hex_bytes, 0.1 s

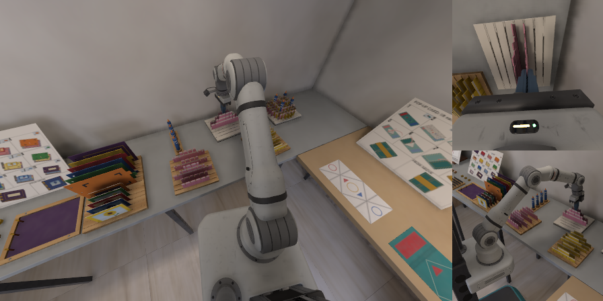R -17 573 735, 3 100 2, -46 0 89, 1. Camera 1482, 0 79 61, 100 0 0

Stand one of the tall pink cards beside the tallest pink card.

7F67F58137FD82A801FF4
